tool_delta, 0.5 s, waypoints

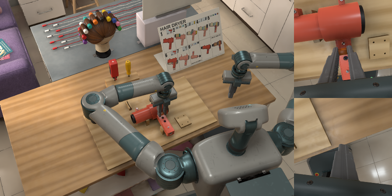R 435 1324 996, 0 100 -1, 100 0 -6, 0. L 81 1388 927, -1 100 0, 91 1 42, 20. Base. Camera 1502, 0 80 59, 100 0 0

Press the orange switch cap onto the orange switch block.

R500500500 L494502506500500500492 B500500500
